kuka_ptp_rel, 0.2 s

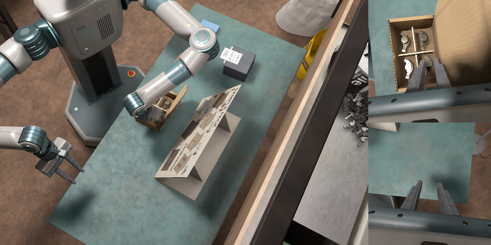R joints 103 75 -94 122 -92 75 26, 554 -388 151, 35 14 -93, 38 -93 0, 40. L joints 96 6 -104 102 -82 99 -151, 498 24 48, -5 39 -92, 91 41 12, 23. Torso joints 612. Base. Camera 1122 -333 1539, -32 26 -91, 61 79 1

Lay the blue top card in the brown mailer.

R: PTP_REL {A1 0.07, A2 -0.04, A3 0.04, A4 -0.01, A5 0.06, A6 0.09, A7 0.03}
L: PTP_REL {A1 3.88, A2 2.30, A3 2.36, A4 4.11, A5 3.06, A6 -0.51, A7 4.81}
